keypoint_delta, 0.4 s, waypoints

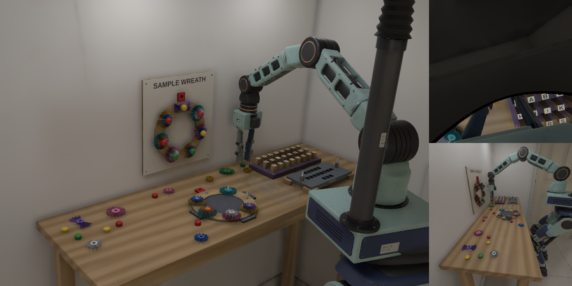R 143 668 1662, -2 100 2, 76 1 65, 31. Base. Camera 1490, 2 35 94, 100 -5 0

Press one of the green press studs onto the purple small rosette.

R500516500
